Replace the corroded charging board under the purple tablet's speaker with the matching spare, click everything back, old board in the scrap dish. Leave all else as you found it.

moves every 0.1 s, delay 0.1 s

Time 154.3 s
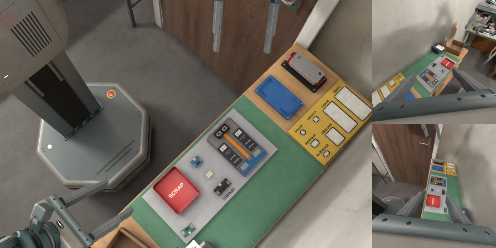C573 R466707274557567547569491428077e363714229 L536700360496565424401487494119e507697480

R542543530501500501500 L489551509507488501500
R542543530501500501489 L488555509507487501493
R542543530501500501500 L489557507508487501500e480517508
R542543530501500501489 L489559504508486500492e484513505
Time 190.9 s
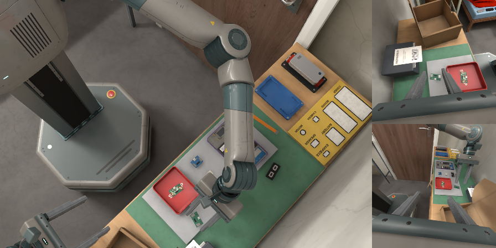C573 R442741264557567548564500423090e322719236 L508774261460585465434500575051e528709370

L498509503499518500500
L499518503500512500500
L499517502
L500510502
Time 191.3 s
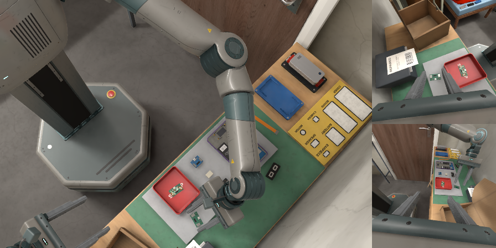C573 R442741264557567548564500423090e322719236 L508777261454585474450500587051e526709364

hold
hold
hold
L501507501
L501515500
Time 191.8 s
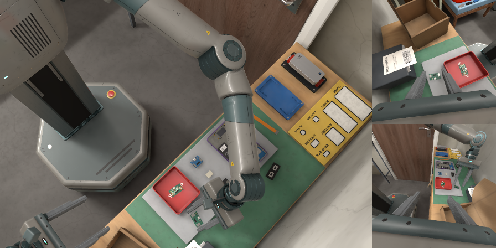C573 R442741264557567548564500423090e322719236 L508779261454585474451500587051e525710362

L501520500
L500519500
L500513501
hold
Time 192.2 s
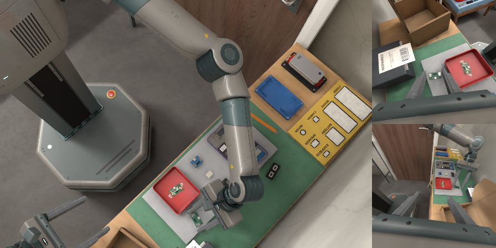C573 R442741264557567548564500423090e322719236 L508785261454585474451500587051e522712361

hold
hold
hold
L500499501499500500460
L500499501499500500460
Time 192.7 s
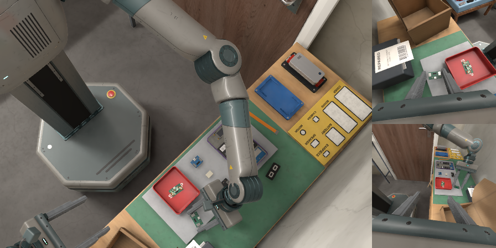C573 R442741264557567548564500423090e322719236 L508786261454585474451500587051e522713361

L500499502500500500460
L500499502500500500490
L500492502500500500490
L500479501500500500490
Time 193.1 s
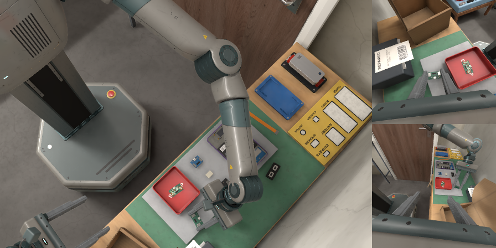C573 R442741264557567548564500423090e322719236 L508786261454585474451500587042e522713361

L501468505500496500500
L503464513500491500500
L506471522500484500500
L509481528499480501500
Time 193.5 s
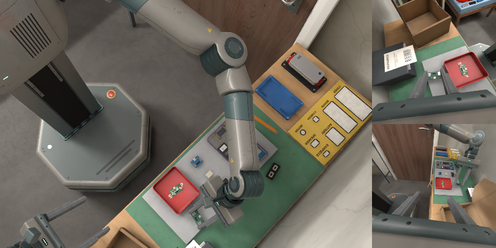C573 R442741264557567548564500423090e322719236 L509777263456585471446500584042e526710365

L510492531499477501500
L510498532499476501500
L510501532500475501500
L510501532500475500500
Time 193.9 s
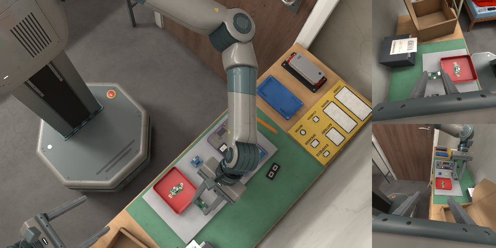C573 R442741264557567548564500423090e321719236 L512774272465585460426501567042e532710382

L510501533500476500500
L511500533500476500500
L511500533500476501500
L511500533500475501500
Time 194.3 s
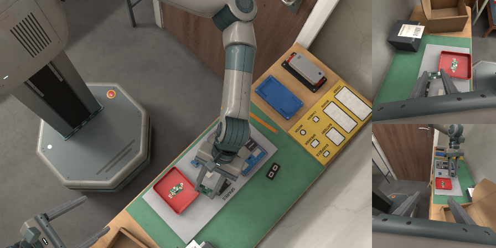C573 R442741264557567548564500423090e322719236 L516775283477585452410501544042e534710398

L511501533500475501500
L511501533500475500500
L511500533500476500500
L511501534500476500500
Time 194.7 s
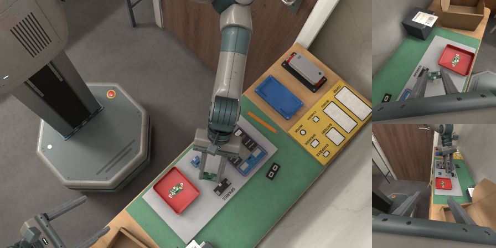C573 R442741264557567548564500423090e322719236 L520775295493585447401500513042e534711415

L512501535500475500500
L512501535500475500500
L511500535500475500500
L511500535500475500500
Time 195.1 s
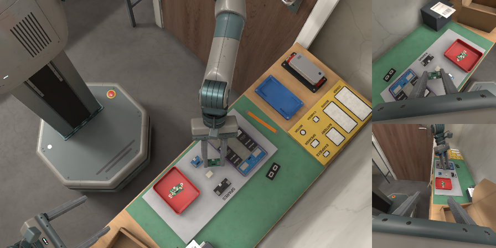C573 R442741264557567548564500423090e322719236 L524776305506585447401500489042e532712423

L511501535500475500500
L512501535500475500500
L511500535500475500500e493502519
L511500536500475500500
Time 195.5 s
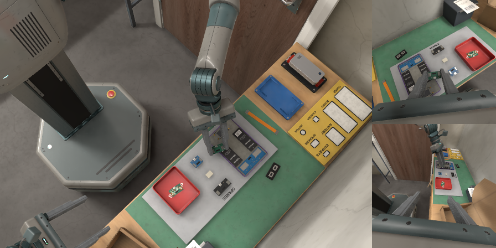C573 R442741264557567548564500423090e322719236 L527776316520585451408499461042e529714432

L511501536500476499500
L511502535500476499500
L509508530500480499500
L506517522500485500500
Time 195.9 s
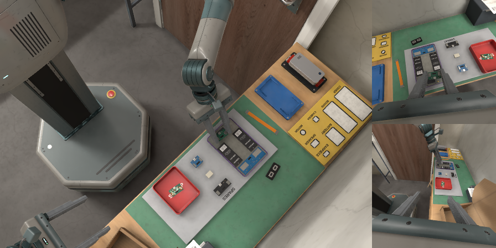C573 R442741264557567548564500423090e322719236 L531777328533585458422500438042e526714438

L502521513
hold
L500507502
hold
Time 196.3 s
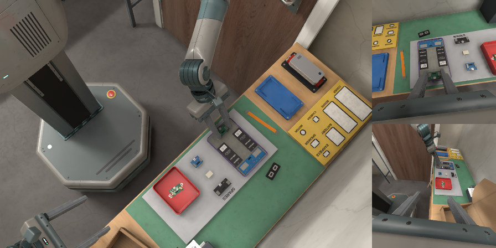C573 R442741264557567548564500423090e322719236 L533782332537585462428500430042e524717441

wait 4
L499499500
hold
L498499500500499500500
L499499500
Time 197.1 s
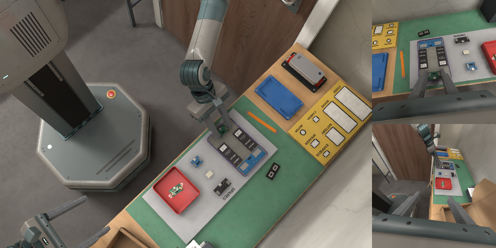C573 R442741264557567548564500423090e322719236 L533783332537585462428500430042e523718441

hold
hold
L500502500
L500504501
L499506501
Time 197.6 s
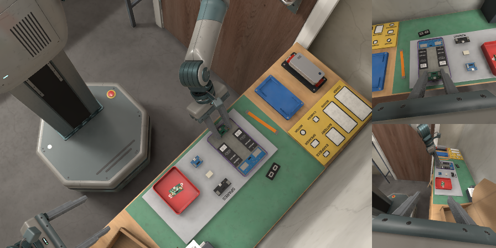C573 R442741264557567548564500423090e322719236 L532783331537585462429500430042e523718440

L499506501
hold
hold
hold
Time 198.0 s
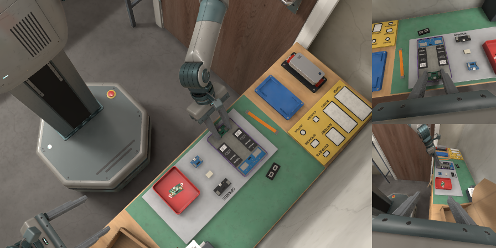C573 R442741264557567547564500423090e322719236 L532785332537585462429500430042e523719440

L499504501
L499508501
L499511501
L499514501501500500500
L499515501
